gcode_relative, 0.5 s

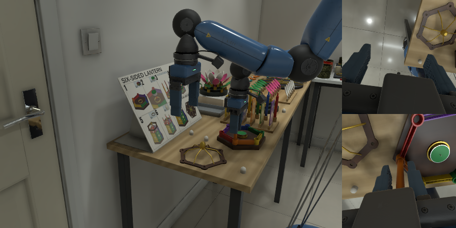R 413 139 83, 1 0 -100, 0 -100 0, 30. L 480 416 236, 0 0 -100, 0 -100 0, 94. Base. Camera 126 1092 489, 48 -81 -34, -86 -51 0

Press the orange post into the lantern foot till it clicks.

T1 G91 G1 X0.8 Y0.0 Z34.9 A0.2 B-0.1 C0.0 S30.0
M100 (base) 0.3 0.3 0.0
